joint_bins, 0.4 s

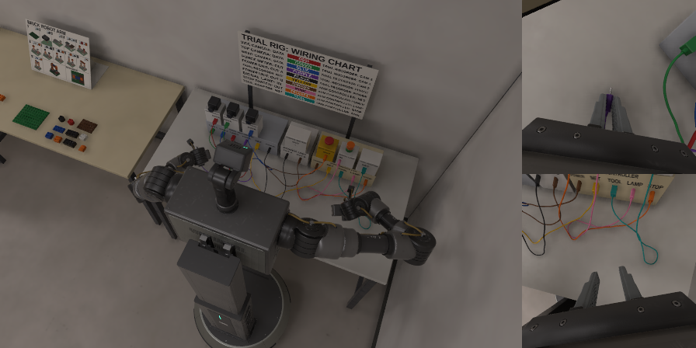R joints 59 70 -87 131 -54 -35 112, 392 -342 211, 34 16 -93, 42 -91 0, 36. L joints 7 35 -29 89 -14 -68 88, 490 417 32, 38 33 -86, 66 -75 0, 12. Torso joints 928. Base. Camera -400 -306 1874, 44 19 -88, 37 -93 -1

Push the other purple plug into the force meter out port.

128 128 128 128 128 128 128 83 117 98 188 179 72 82 107 0 128 128 128 128
